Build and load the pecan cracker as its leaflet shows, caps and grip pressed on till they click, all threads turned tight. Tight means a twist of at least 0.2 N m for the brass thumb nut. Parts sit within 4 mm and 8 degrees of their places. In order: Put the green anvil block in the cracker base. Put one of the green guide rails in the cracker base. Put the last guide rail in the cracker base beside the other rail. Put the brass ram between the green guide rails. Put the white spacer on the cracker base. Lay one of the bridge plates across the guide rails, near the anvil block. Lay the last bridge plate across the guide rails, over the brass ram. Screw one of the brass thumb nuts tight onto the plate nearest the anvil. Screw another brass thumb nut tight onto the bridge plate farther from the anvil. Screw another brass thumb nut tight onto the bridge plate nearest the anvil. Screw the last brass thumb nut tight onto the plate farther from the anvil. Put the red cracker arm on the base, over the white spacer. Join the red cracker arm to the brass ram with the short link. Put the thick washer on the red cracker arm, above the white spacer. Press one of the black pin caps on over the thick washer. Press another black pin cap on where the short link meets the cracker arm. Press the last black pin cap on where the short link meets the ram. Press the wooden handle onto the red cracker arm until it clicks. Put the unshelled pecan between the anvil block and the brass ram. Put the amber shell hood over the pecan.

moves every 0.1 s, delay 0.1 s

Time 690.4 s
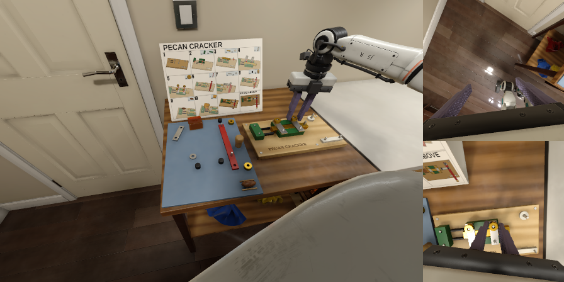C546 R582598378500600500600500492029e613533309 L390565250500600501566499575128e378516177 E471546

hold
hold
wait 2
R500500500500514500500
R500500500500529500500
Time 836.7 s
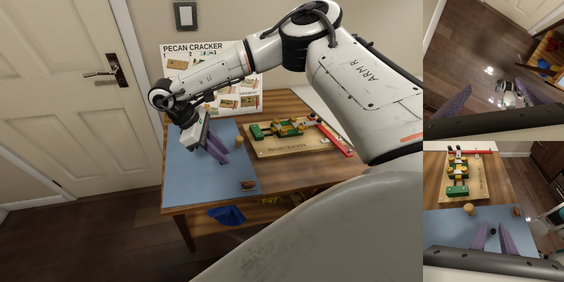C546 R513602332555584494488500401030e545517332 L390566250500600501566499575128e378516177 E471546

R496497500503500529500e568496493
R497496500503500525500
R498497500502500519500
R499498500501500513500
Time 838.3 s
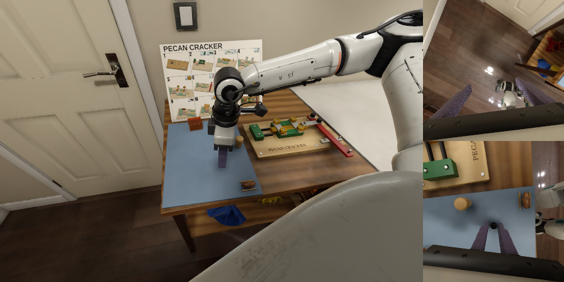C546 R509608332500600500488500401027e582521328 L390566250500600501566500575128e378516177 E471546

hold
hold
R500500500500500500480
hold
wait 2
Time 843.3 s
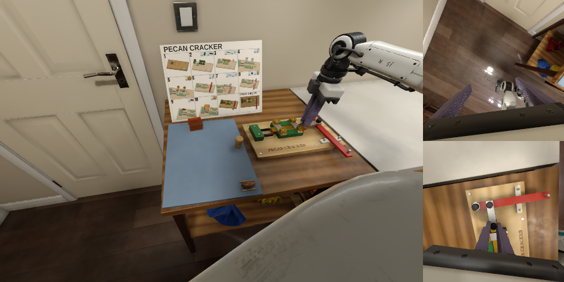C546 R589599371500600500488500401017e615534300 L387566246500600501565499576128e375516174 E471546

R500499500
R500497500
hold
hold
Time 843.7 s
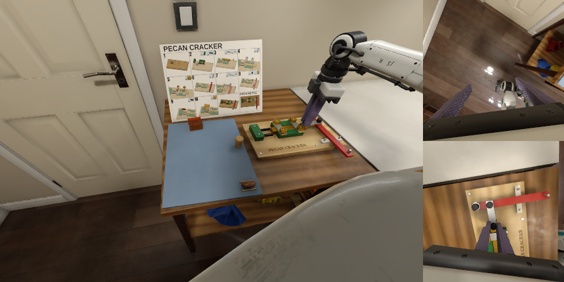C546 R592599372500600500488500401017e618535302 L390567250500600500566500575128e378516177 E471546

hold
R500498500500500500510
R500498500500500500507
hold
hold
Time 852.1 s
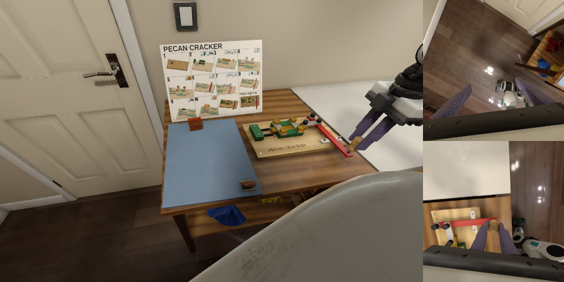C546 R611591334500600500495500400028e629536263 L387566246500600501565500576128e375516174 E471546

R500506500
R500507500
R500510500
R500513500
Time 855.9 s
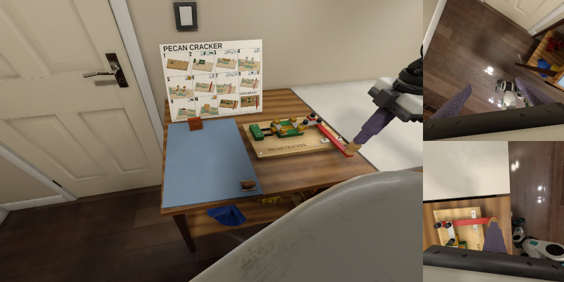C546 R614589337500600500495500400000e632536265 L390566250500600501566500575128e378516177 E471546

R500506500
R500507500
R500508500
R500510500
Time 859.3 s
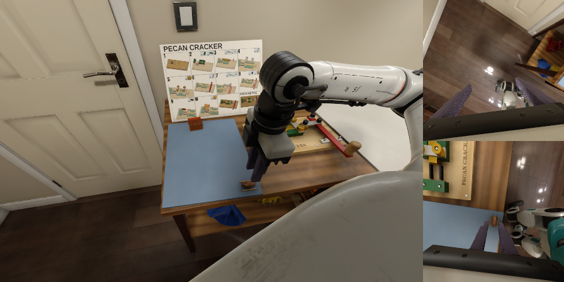C546 R528595311501600500514500401029e602538319 L390566250500600501566500575128e378516177 E471546

R499512499
R500507500
hold
hold
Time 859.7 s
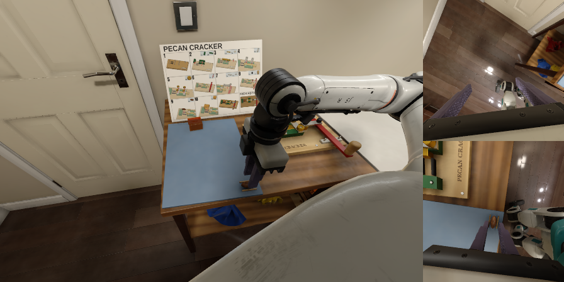C546 R528600311500600500514500401029e602540319 L390566250500600501566500575128e378516177 E471546

hold
R500503500
R500507500
R501512500
R501515501
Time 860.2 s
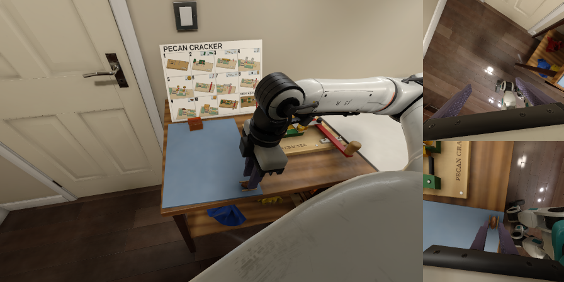C546 R528602311500600500514500401029e602541319 L390566250500600501566500575128e378516177 E471546

R500513500
R500508500
R500504500
R500501500
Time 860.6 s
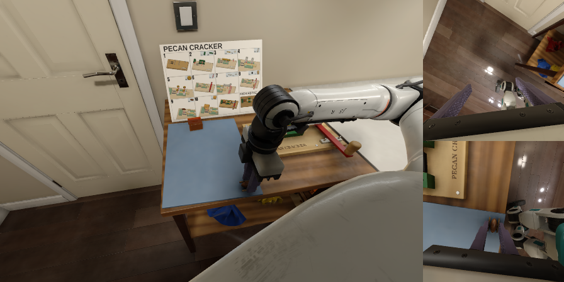C546 R528607311500600500514500401029e603543318 L390566250500600501566500575128e378516177 E471546

hold
R500500500500500500478
hold
hold
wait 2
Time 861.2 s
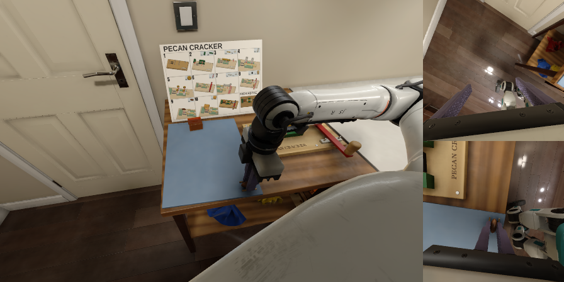C546 R528607311500600500514500401017e603543318 L390566250500600501566500575128e378516177 E471546

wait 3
R500494500
R500488501
R502479504
R505472510500499500500
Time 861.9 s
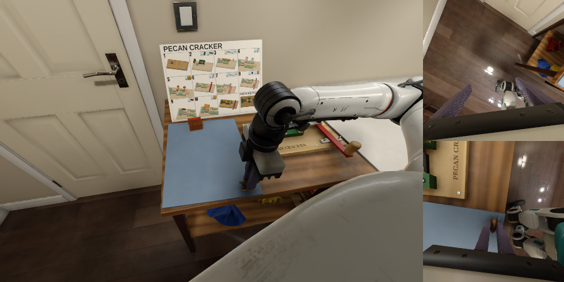C546 R528605311500600500515500401017e603542318 L390566250500600501566500575128e378516177 E471546

R510472523
R516477535
R520485542
R521493546501499499500
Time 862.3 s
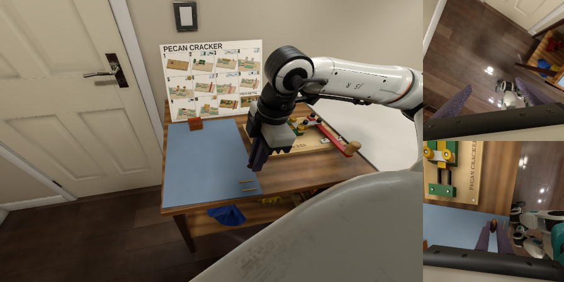C546 R532593321500600500515500401017e607538315 L390567250500600501566500575128e378516177 E471546

R521498547
R522500547501499500500
R522501547
R521502547e498498503
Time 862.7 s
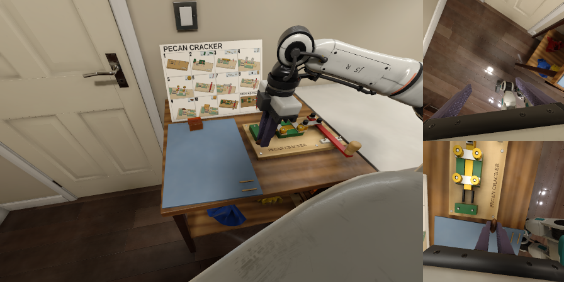C546 R542591341499600499517499401017e610538312 L390566250500600501566499575128e378516177 E471546

R520503544e495498505
R518504540501499499500e494500506
R513507530
R508508520
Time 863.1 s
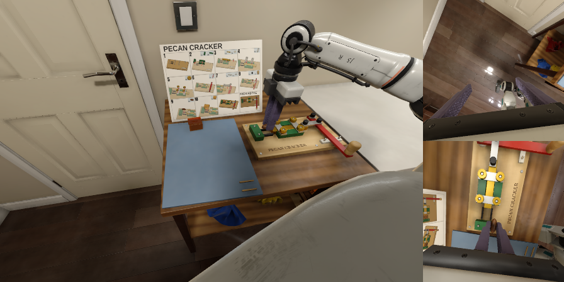C546 R548591358499600499518499402017e605537311 L387566246500600501565500576128e375516174 E471546

R504509510
R501509502
R500508500
R499505500
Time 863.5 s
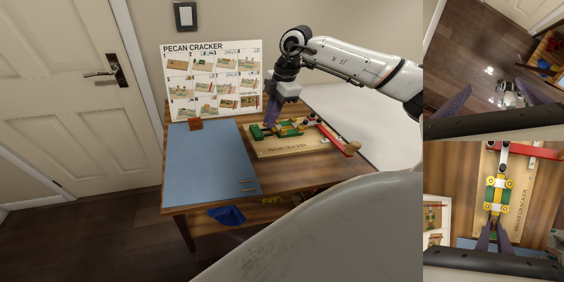C546 R553596366500600500518500402017e607538315 L390566250500600501566500575128e378516177 E471546

R499503500
hold
hold
hold
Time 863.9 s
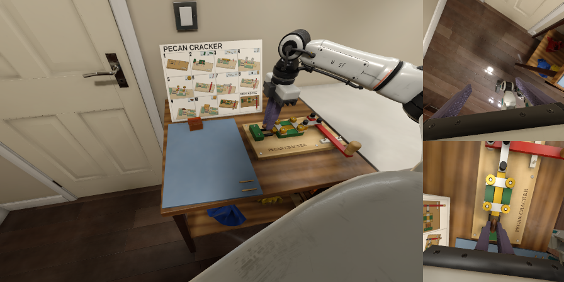C546 R553597366500600500518500402017e607539315 L390566250500600501566500575128e378516177 E471546

R501503500
R501506500
R501508500
R500507500
R500507500
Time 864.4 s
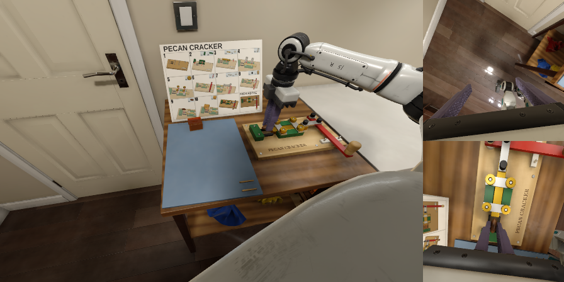C546 R553600366500600500518500402017e608539314 L390566250500600501566500575128e378516177 E471546

R500507500
R500507500
R500507500
hold
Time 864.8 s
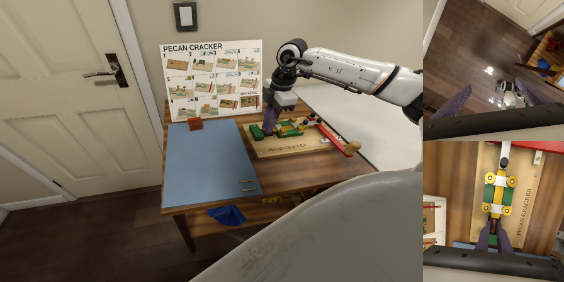C546 R553603366500600500518500402017e608540314 L390566250500600501566500575128e378516177 E471546

hold
hold
R500500500500500500510
R500500500500500500508
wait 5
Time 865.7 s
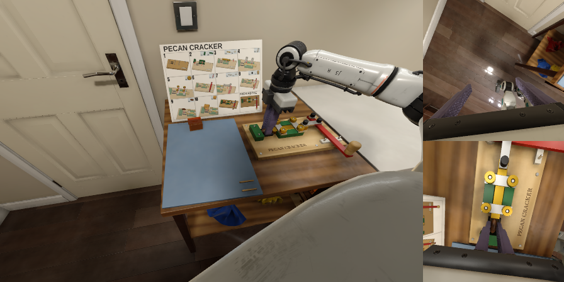C546 R553604366500600500518500402017e608540314 L390566250500600501566500575128e378516177 E471546

hold
R500498500
R500494500
R499486500
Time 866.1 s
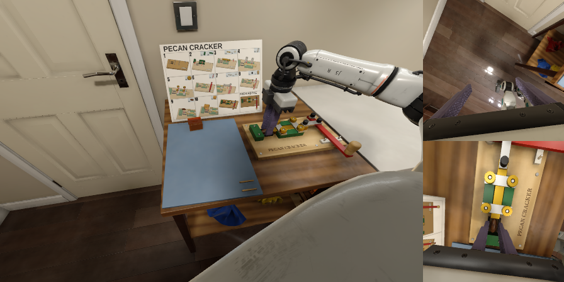C546 R553603366500600500518500402025e608540314 L390566250500600501566500575128e378516177 E471546

R498477500500499500500
R490476501500499500531
R476481504
R464488507500499500500
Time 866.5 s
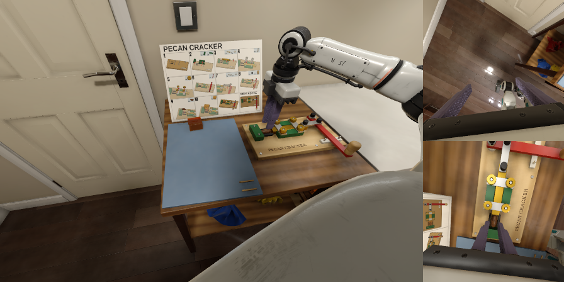C546 R551595366500600500519500402025e606539316 L390566250500600501566500575128e378516177 E471546

R457494509
R454497509500499500500
R453499509500498500500
R453500509e461496518
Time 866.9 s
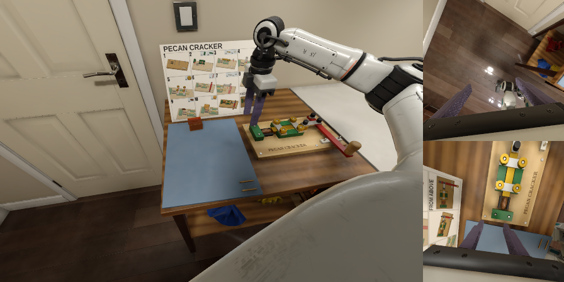C546 R533591369500600500520500402056e592539325 L390566250500600501566500575128e378516177 E471546

R453500509501499500500
R453500509501499500500
R454501509500498500500
R454501510
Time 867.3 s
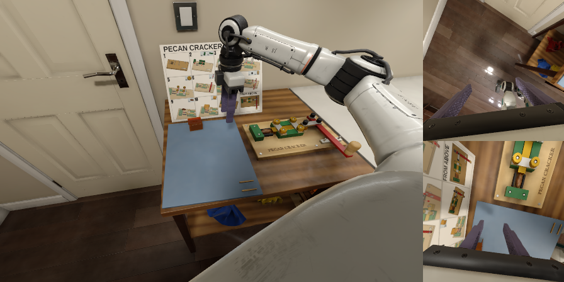C546 R509591371501600499522499403056e570537330 L387566246500600501565500576128e375516174 E471546

R453502510501499501500
R456504508
R463508507501499500500
R473511506
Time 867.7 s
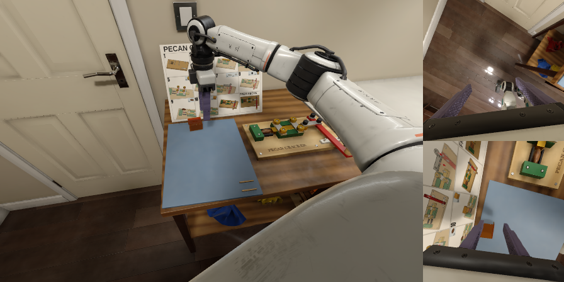C546 R488591374500600499524499403056e549536332 L387566246500600501565500576128e375516174 E471546

R483512504
R493510502
R498508501
R499505500
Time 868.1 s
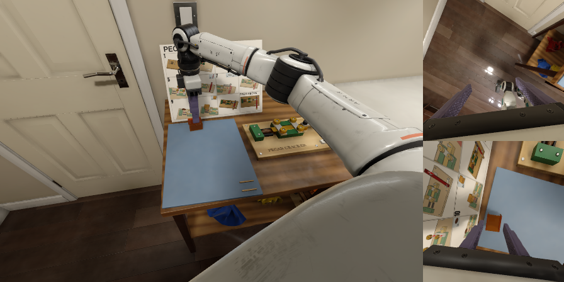C546 R480596376501600499525499403056e539537331 L387566246500600501565500576128e375516174 E471546

hold
hold
R501503500
R501507500
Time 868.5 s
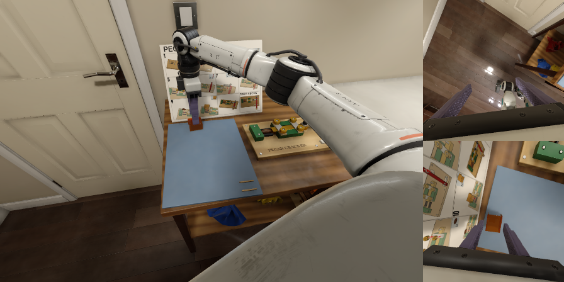C546 R480598376500600500525500403056e539538331 L387566246500600501565500576128e375516174 E471546

R501513500
R500516500
R500514500
R500509500
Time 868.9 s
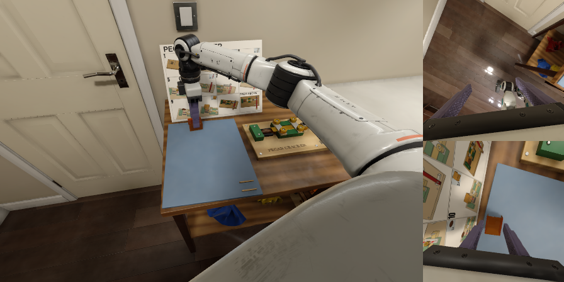C546 R480603376500600500525500403056e540540331 L387566246500600501565500576128e375516174 E471546

hold
hold
R500500500500500500494
hold
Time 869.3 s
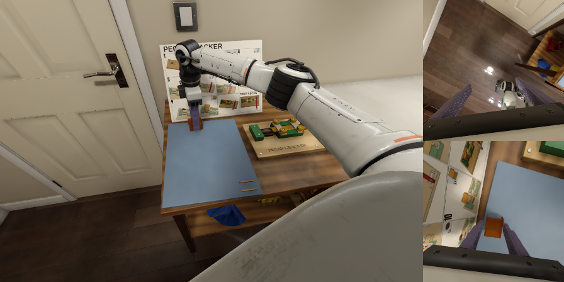C546 R480605376500600500525500403056e540541331 L387566246500600501565500576128e375516174 E471546

hold
hold
R500500499500500500494
hold
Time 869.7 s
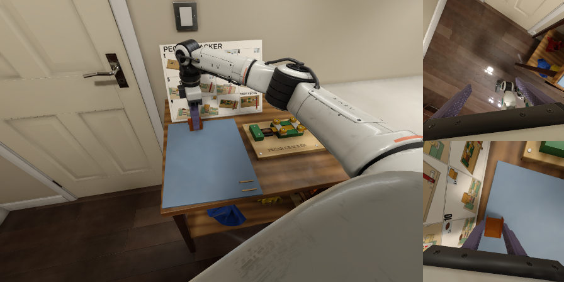C546 R480605376500600500525500403045e540541331 L387566246500600501565500576128e375516174 E471546

R500500500500500500494
hold
R500500500
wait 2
R500496500
R500490500
R502480500
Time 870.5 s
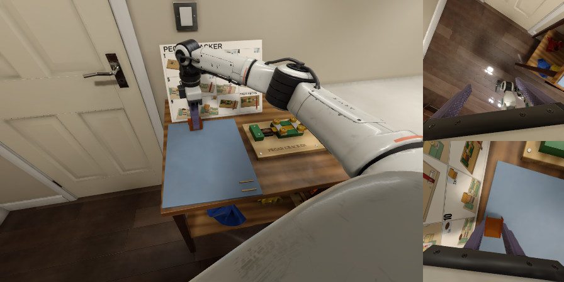C546 R480604376501600500525500403045e540541331 L387566246500600501565500576128e375516174 E471546

R505472499500501500500
R514468497
R524468496500501500500
R535474494500502500500
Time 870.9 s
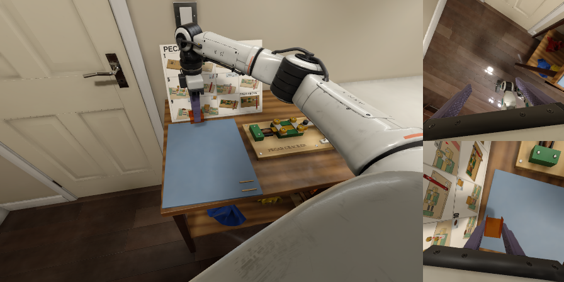C546 R483593375500600500524500403045e543536332 L387566246500600501565500576128e375516174 E471546

R542483492499502500500
R546492491
R547497491499501500500
R547500491
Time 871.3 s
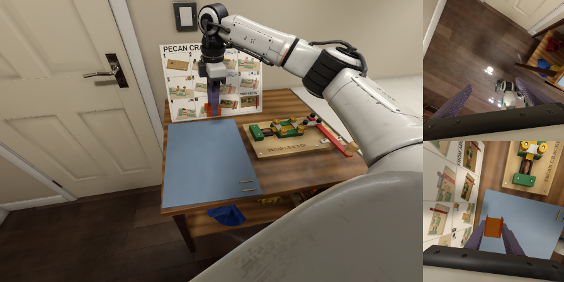C546 R501585372500600501522501402045e562534332 L387566246500600501565499576128e375516174 E471546

R547501491499501499500
R547500491499502499500
R547500492
R547501492499501500500
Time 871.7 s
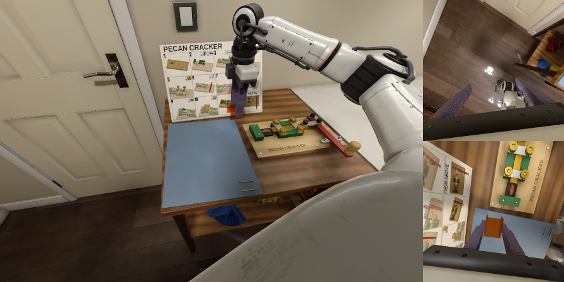C546 R522585368500600501520501402045e582536326 L387566246500600501565499576128e375516174 E471546

R546501491499501500500
R543502492
R538504493
R528506495
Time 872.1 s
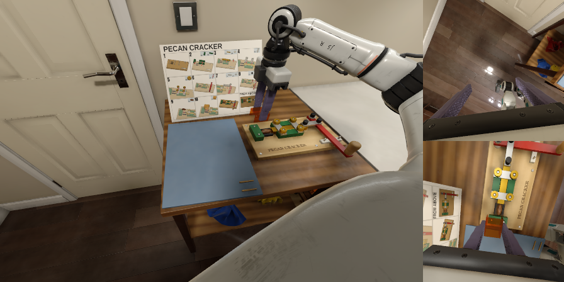C546 R542585365500600500518501402045e598536317 L387566246500600501565499576128e375516174 E471546

R517507497
R508509498
R503509499
R500507500
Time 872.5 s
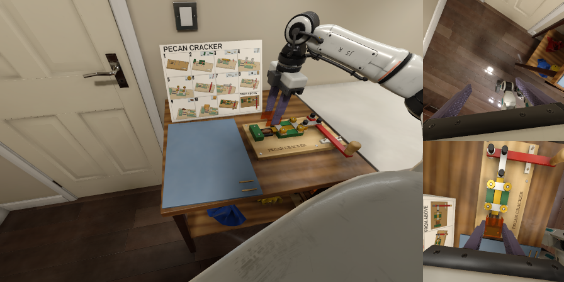C546 R551588363500600500518500402045e604537312 L387566246500600501565499576128e375516174 E471546

R499505501
hold
R500501500
hold
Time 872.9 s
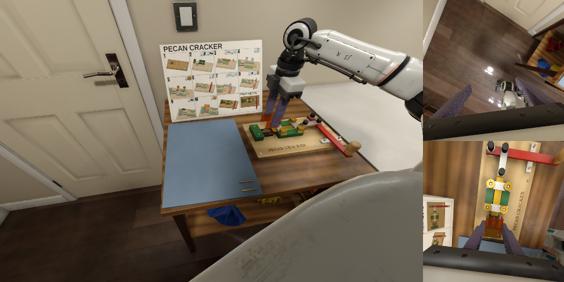C546 R551591363500600500518500402045e604537312 L387566246500600501565500576128e375516174 E471546

hold
R501504500
R501508500
R500511500
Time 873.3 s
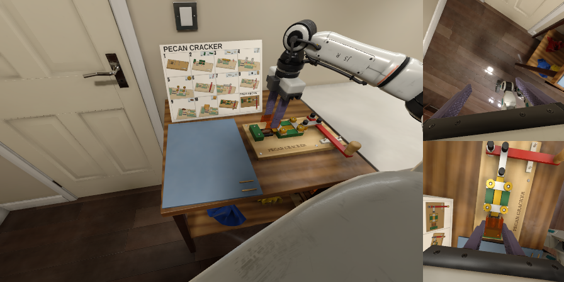C546 R551592363500600500518500402045e605537312 L387566246500600501565500576128e375516174 E471546

R500513500
R501511500
R500508500
R500508500
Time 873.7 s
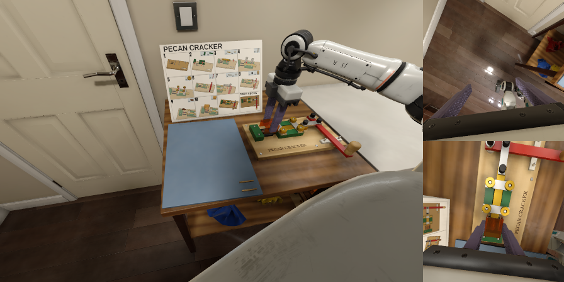C546 R551597363500600500518500402045e605538311 L387566246500600501565500576128e375516174 E471546

R500510500
R500509500
R500508500
hold
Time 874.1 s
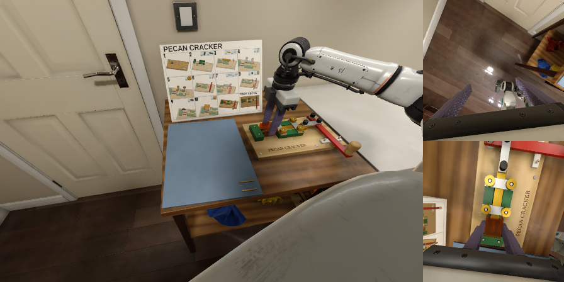C546 R551601363500600500518500402045e605539311 L387566246500600501565500576128e375516174 E471546

hold
hold
R500500500500500500510
R500500500500500500506
hold
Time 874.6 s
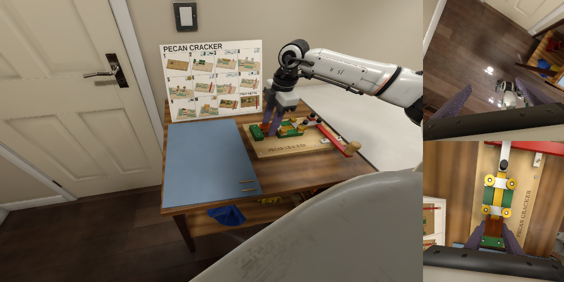C546 R551602363500600500518500402045e605539311 L387566246500600501565500576128e375516174 E471546

hold
R500499500
R500495500
R500489500
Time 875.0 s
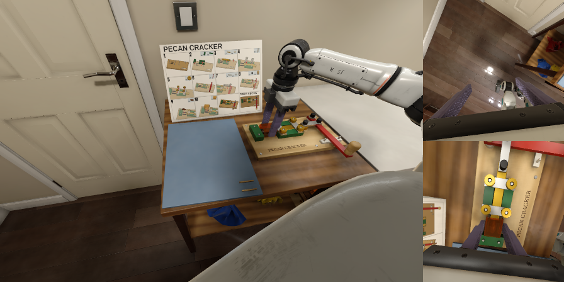C546 R551601363500600500518500402051e605539311 L387566246500600501565500576128e375516174 E471546

R500478500
R500468500
R500462500
R500459500
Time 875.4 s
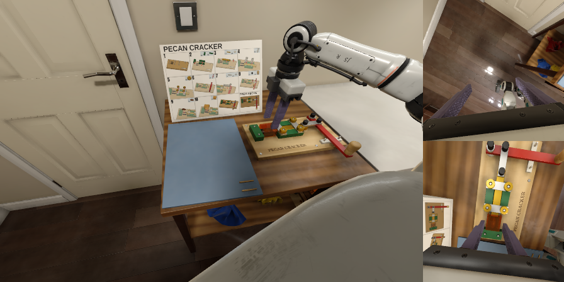C546 R551590363500600500518500402051e605538312 L387566246500600501565500576128e375516174 E471546

R500460500
R500465500
R500476500e494491504
R500486500
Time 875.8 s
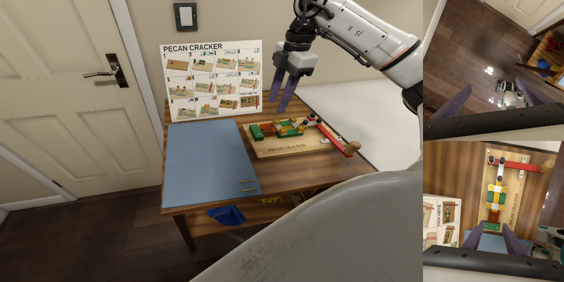C546 R551574363500600500518500402051e602534314 L387566246500600501565500576128e375516174 E471546

R500493500
hold
hold
hold
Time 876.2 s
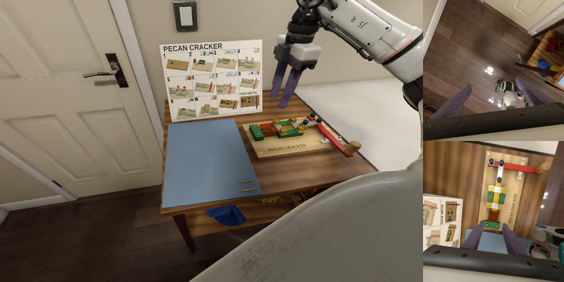C546 R551571363500600500518500402051e601532315 L387566246500600501565500576128e375516174 E471546

hold
hold
hold
hold
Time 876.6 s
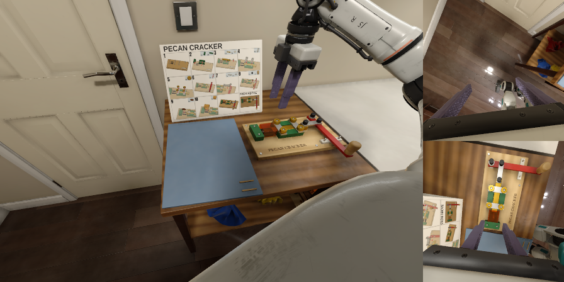C546 R551571363500600500518500402051e601532315 L387566246500600501565500576128e375516174 E471546

hold
hold
hold
hold
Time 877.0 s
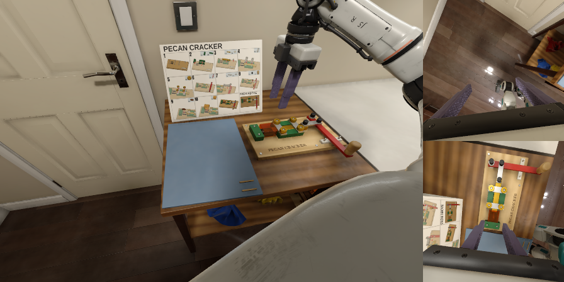C546 R551571363500600500518500402051e601532315 L387566246500600501565500576128e375516174 E471546

done
